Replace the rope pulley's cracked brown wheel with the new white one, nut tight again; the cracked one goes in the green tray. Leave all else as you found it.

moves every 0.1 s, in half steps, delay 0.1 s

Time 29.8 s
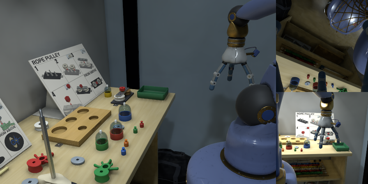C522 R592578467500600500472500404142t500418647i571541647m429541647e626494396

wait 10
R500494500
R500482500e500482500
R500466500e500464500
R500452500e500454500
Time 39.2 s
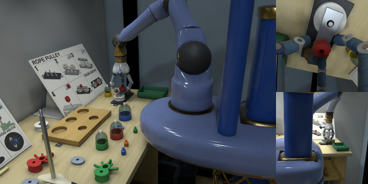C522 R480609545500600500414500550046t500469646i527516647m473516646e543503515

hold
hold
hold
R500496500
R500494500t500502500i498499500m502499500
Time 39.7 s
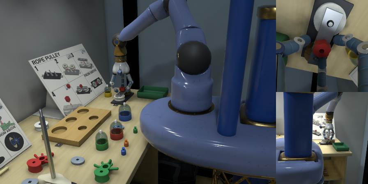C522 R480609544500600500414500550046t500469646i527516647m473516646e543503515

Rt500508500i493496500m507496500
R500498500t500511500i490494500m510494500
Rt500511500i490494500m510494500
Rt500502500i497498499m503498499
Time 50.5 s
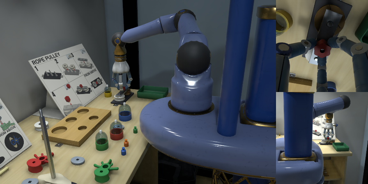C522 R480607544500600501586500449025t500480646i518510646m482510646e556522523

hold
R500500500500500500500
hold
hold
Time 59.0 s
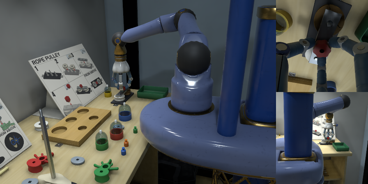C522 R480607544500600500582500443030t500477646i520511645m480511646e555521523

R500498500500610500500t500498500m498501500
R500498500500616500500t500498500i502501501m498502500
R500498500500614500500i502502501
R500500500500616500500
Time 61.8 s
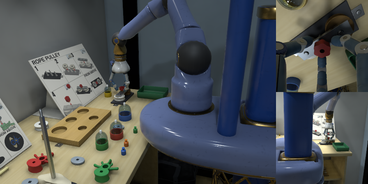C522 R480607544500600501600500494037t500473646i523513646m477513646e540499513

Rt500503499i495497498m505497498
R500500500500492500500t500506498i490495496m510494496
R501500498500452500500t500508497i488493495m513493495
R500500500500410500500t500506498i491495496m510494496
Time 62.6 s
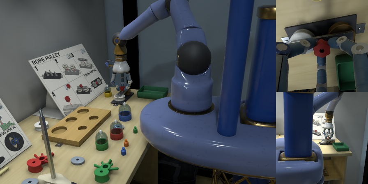C522 R481607544500600500575500567025t500479645i518510645m482510646e546505516

R500500500500384500500
R500500500500384500500
R500500500500384500500
R500500500501384498500
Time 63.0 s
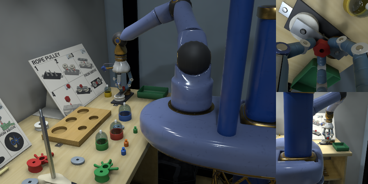C522 R480607544499600500500500600025t500479645i518510645m482510646e550510519

R500500500501384498500
R500500500499384497500
R500500500499386497500
R500500500500384500500
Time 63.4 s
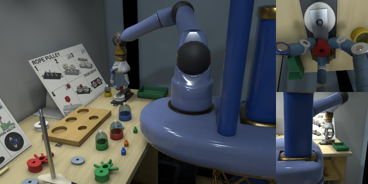C522 R480607544500600500426500567025t500479645i518510646m482510646e553516521

R500500500500384500500
R500500500500386500500e501508503
R500500500501384498500
R500500500501384498500e499506502
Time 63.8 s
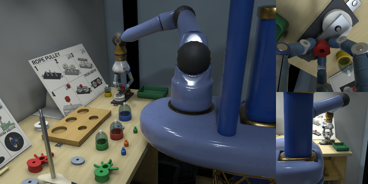C522 R480607544500600499400500491025t500479645i518510646m482510646e554519522

R500500500500384500500e496496499
R500500500500384500500
R500500500501386498500e498498499
R500500500501386498500e498496499
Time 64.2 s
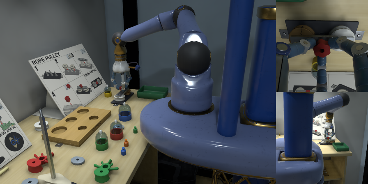C522 R480607544500600499440500420025t500479645i518510646m482510646e554519522

R500500500500384500500
R500500500500384500500e501496498
R500500500500384500500
R500500500501386498500
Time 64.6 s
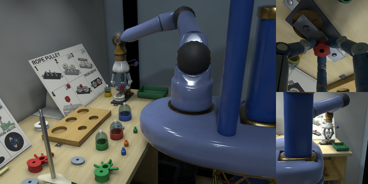C522 R480607544500600500520500402025t500479645i518510646m482510646e554519522

R500500500500384500500
R500500500500392500500
R500500500500432500500
R500500500500474500500
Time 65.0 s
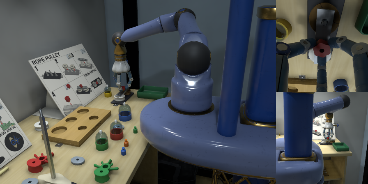C522 R480607544500600500583500444025t500479645i518510646m482510646e555522523

Rt500506498i490495496m510496496
Rt500504498i492496497m508497497
R500500500500500500500t500503499i494497498m506498498
Rt500501499i498499499m502499499
Rt500500499i500500499m500500499
Rt500499500i501500500m499500500
R500502500500508500500t500498500i501501500m499501500
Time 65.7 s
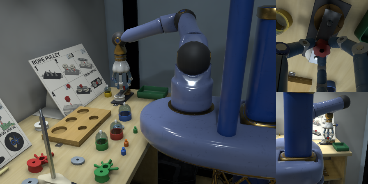C522 R480607544500600500586500448028t500478645i519511646m481511646e555522523

R500500500500548500500t500498500i502501500m498501500
R500500500500590500500t500497500i503502500m498502500
R500500500500610500500t500499500i502501500m498501500
R500498500502616501500t500498500i502501500m498501500
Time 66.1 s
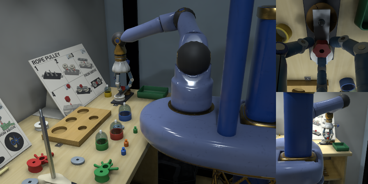C522 R481607544501600500548500412034t500475645i522512646m479512646e554519522

R498498499501616503500t500498501i502501501m498501501
R500498500499616502500i502502501
R500500500497614501500
R500500500500614500500m499501500
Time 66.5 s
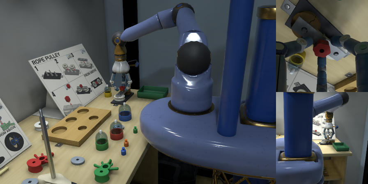C522 R480607544500600500466500406038t500473646i523513647m477513647e552515521

R500500500500614500500
R500498500500616500500e481468487
R500498500500616500500t500499500
R498498499499616502500
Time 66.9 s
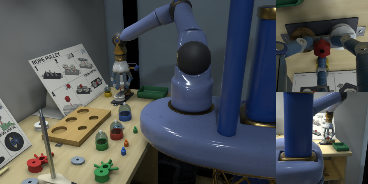C522 R480607544500600500408500461039t500473646i524514647m476514647e548509518

R500500500499616502500
R502498501499616502500
R500498500500614500500
R500498500500614500500
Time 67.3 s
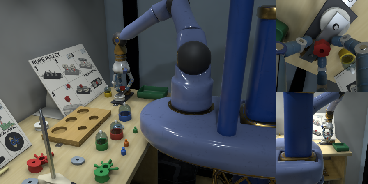C522 R481607544500600500410500543039t500472646i524514647m476514647e545503516

R498500499499616502500e486486491
R500500500499616502500e501498498
R500500500500614500500e500500500
R500500500500616500500e500500500
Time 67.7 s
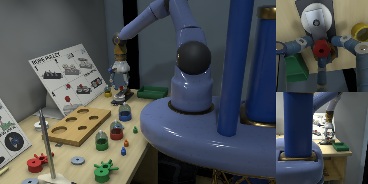C522 R480607544500600500471500596039t500472646i524514647m476514647e543502515

R500500500500616500500e504500501
R500500500499616502500e501498498
R500500500501614503500e499496497
R501498498502616501500e501498498
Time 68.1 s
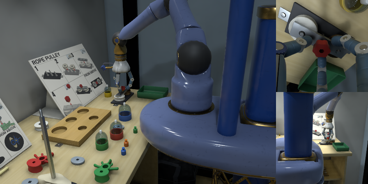C522 R480607544499600500551500586039t500472646i524514647m476514647e543502514

R500498500500616500500
R500500500499614502500e484488491
R498500499499616502500
R501498498500608500500t500502500i497498500m502498500
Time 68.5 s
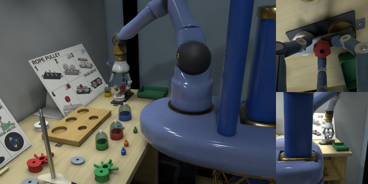C522 R480607544500600500598500519039t500472646i524514647m476514647e541499513

R500498500500570500500t500508500i493496500m507496500
Rt500504500i498499500m502499500
Rt500504499i494497498m506497498
R500498500500492500500t500506497i490494495m510494495
